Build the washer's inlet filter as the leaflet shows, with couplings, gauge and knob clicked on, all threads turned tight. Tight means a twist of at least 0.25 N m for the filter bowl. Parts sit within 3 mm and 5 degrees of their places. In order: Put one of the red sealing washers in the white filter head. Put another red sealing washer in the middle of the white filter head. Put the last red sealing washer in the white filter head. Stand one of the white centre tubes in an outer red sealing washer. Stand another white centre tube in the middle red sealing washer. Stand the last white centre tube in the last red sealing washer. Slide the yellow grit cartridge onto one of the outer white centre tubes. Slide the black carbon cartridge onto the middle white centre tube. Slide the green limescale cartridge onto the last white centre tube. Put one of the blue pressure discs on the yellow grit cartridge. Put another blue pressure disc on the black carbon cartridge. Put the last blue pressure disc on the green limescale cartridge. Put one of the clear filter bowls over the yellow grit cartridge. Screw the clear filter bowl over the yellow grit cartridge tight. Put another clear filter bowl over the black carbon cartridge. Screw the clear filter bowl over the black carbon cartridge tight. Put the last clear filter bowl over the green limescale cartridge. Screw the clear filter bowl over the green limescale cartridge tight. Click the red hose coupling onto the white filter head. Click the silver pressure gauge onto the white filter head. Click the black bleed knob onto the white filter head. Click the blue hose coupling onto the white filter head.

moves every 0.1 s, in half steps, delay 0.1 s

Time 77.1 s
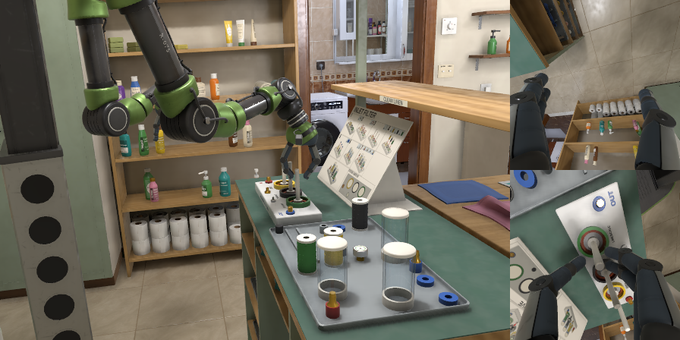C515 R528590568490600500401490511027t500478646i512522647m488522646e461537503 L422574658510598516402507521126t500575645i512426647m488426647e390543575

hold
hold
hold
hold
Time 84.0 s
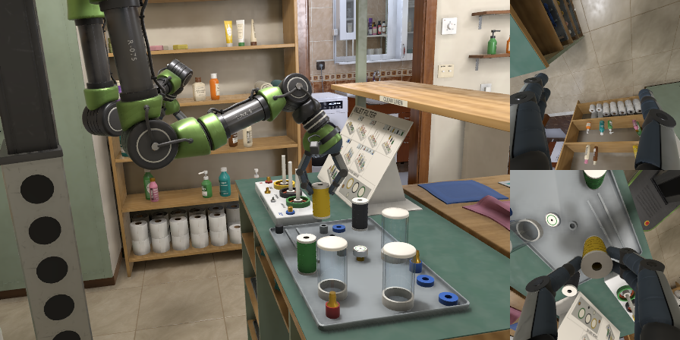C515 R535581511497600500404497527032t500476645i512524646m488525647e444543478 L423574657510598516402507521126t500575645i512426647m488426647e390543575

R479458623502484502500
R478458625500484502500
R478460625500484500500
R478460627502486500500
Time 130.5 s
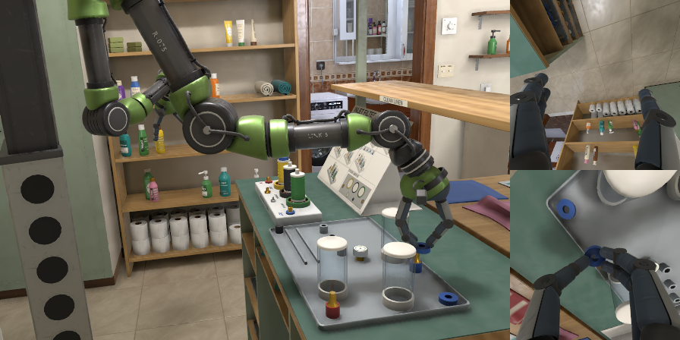C515 R579595464501600500405501532014t500484645i512516647m488515647e476536473 L423574657510598516402507521126t500575645i512426647m488426647e390543575

R454410599
R447430610
R447444618
R442458624
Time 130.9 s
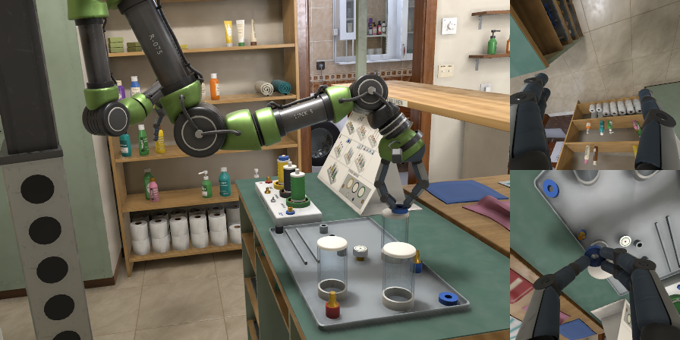C515 R572580480501600500405501532014t500484645i512516647m488515647e470538478 L423574657510598516402507521126t500575645i512426647m488426647e390543575

R442466626
R440476628
R442484628
R440492630
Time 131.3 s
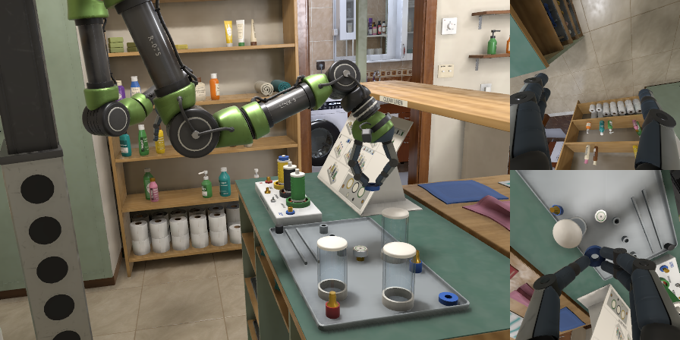C515 R562575502500600500405501532014t500484645i512516647m488515647e465539483 L423574657510598516402507521126t500575645i512426647m488426647e390543575

R440496630
R440500630
R440502628
R440504628
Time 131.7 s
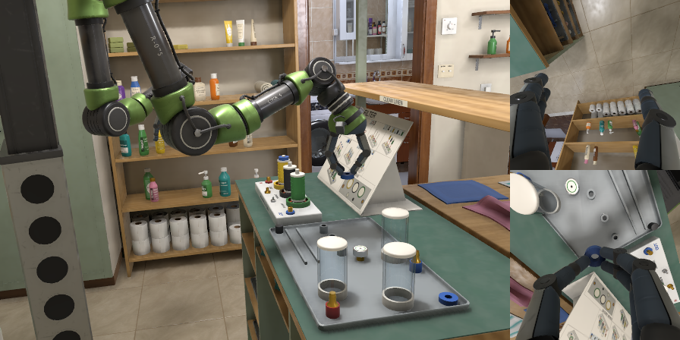C515 R552575524500600500405501532014t500484645i512516647m488515647e462540488 L423574657510598516402507521126t500575645i512426647m488426647e390543575

R440504628
R440504628
R440504628
R440504628
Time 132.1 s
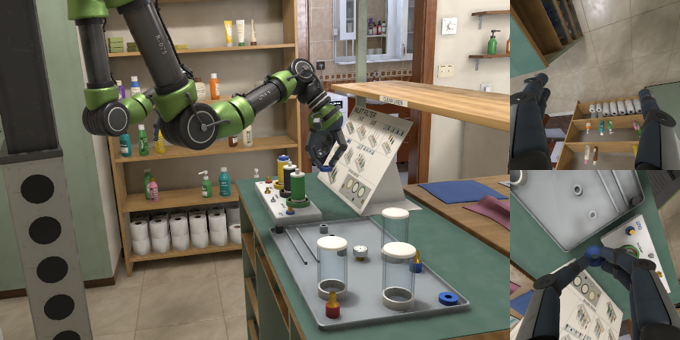C515 R544575543500600500405500532014t500484645i512516647m488515647e462538495 L422574658510598516402507521126t500575645i512426647m488426647e390543575

R442504628
R440504628
R440504626
R443504620
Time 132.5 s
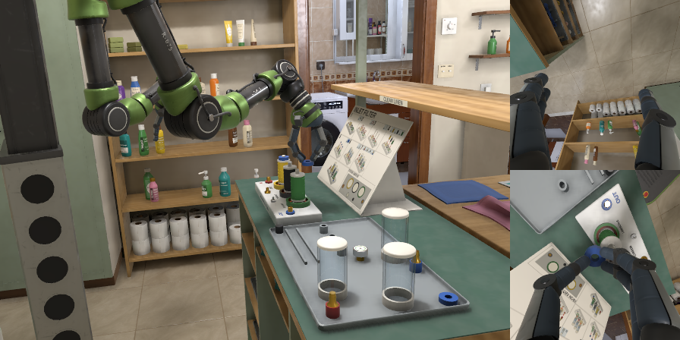C515 R533577568500600499405500532014t500484645i512516647m488515647e463535505 L422574658510598516402507521126t500575645i512426647m488426647e390543575

R447504612
R457502593
R467500570
R479498541
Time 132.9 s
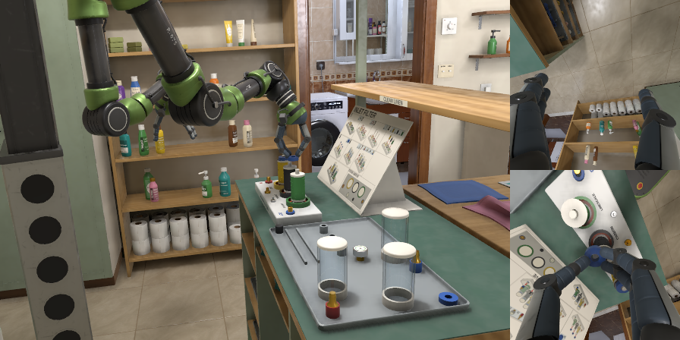C515 R524577587500600499405500532014t500484645i512516647m488515647e464530517 L422574658510598516402507521126t500575645i512426647m488426647e390543575

hold
hold
hold
hold
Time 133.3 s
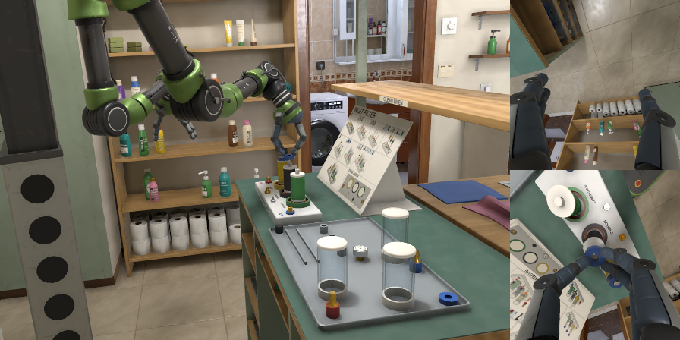C515 R523577591500600500405500532014t500484645i512516647m488515647e464528521 L422574658510598516402507521126t500575645i512426647m488426647e390543575

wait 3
R500500496
R500500494
hold
hold
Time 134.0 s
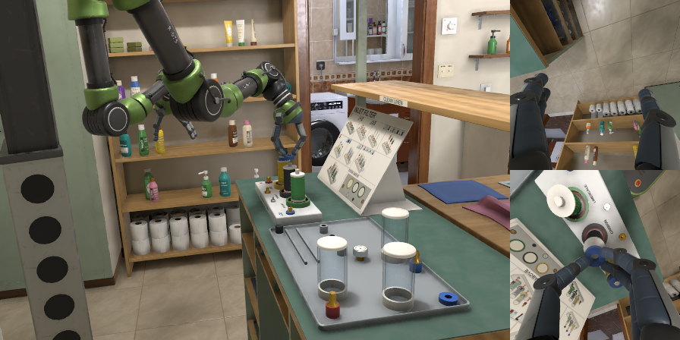C515 R523578590500600500405500532014t500484645i512516647m488515647e464528520 L422574658510598516402507521126t500575645i512426647m488426647e390543575

hold
hold
R500502498
R500508498
R500510498
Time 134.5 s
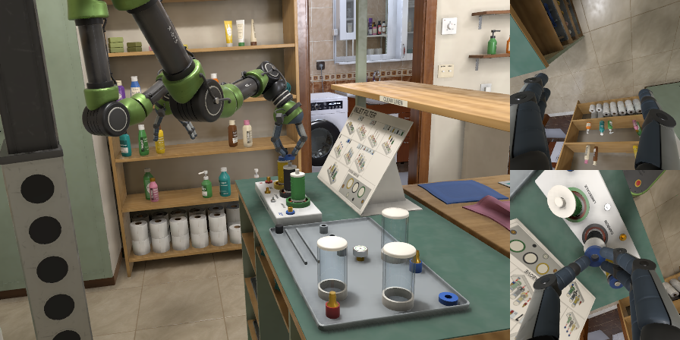C515 R523578590500600500405500532014t500484645i512516647m488515647e464528520 L422574658510598516402507521126t500575645i512426647m488426647e390543575

R498512496
R498512496
R498512496
R498512498
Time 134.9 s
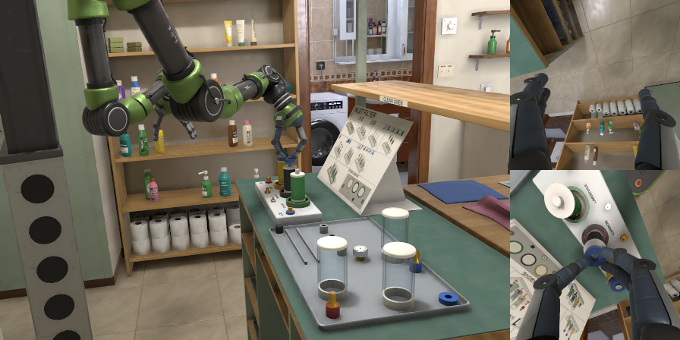C515 R523580590500600500405500532014t500484645i512516647m488515647e464528520 L422574658510598516402507521126t500575645i512426647m488426647e390543575

R500512498
R500512498
R500510496
R498508496
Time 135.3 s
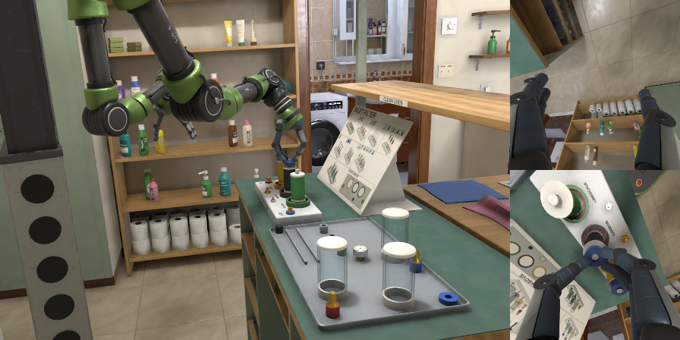C515 R523583590500600500405500532014t500484645i512516647m488515647e464528520 L422574658510598516402507521126t500575645i512426647m488426647e390543575

hold
R498500498
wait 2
Rt500509496i500493497m500492497
Rt500503498i500498498m500498498
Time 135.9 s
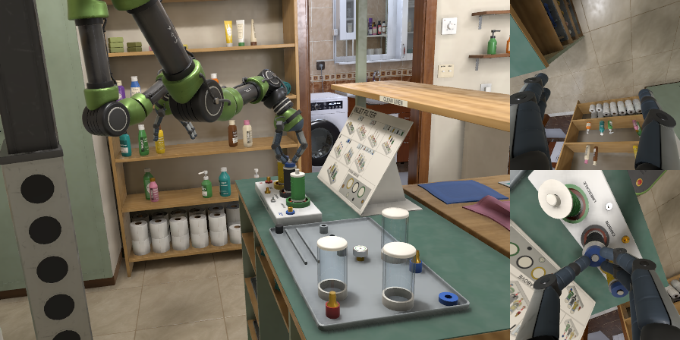C515 R523583590500600500405500532014t500484645i512516647m488515647e464528520 L422574658510598516402507521126t500575645i512426647m488426647e390543575

R498496496t500496500i500503500m500503500
R500492494t500494501i500505500m500505500
R503480484500502502500t500493501i500506500m500506500
R508470469t500496500i500504500m500504500
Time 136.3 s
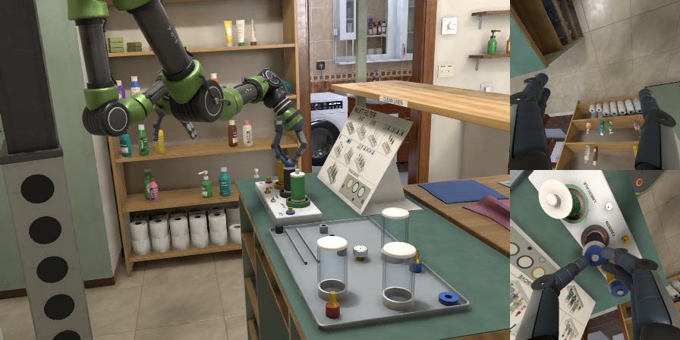C515 R523583590500600500405500532019t500482645i512517646m488517646e464528520 L422574658510598516402507521126t500575645i512426647m488426647e390543575

R519468437500506500500t500499500
R529474408500506500500
R537482382500508500500
R542486369500510500500
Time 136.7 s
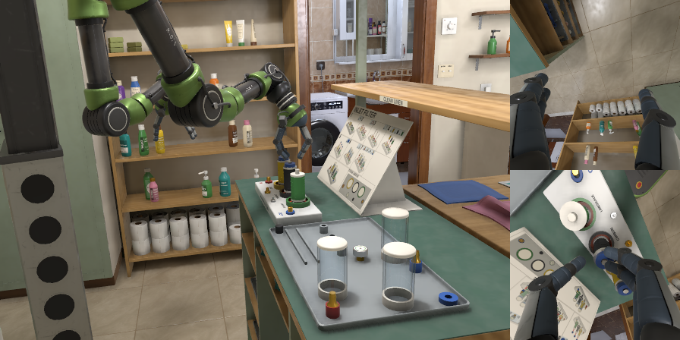C515 R526578582500600500406500534026t500478645i512521646m488521646e464531515 L422574658510598516402507521126t500575645i512426647m488426647e390543575

R544492365500510500500
R545494363500510500500
R543496363500510500500
R543496363498510498500
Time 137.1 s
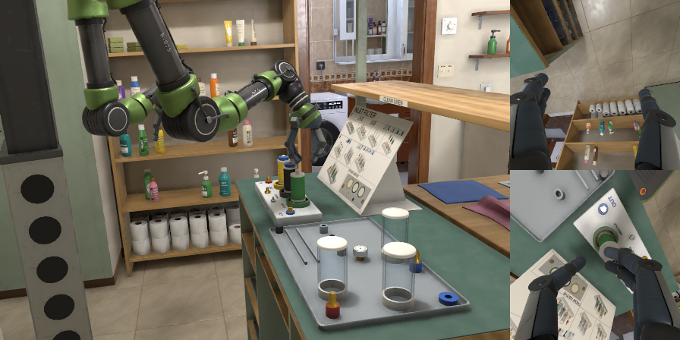C515 R532577563499600501408499539026t500478645i512521646m488521646e462537502 L422574657510598516402507521126t500575645i512426647m488426647e390543575

R543498363498510498500
R545498363498510500500
R545500363500512500500
R545500363500512500500
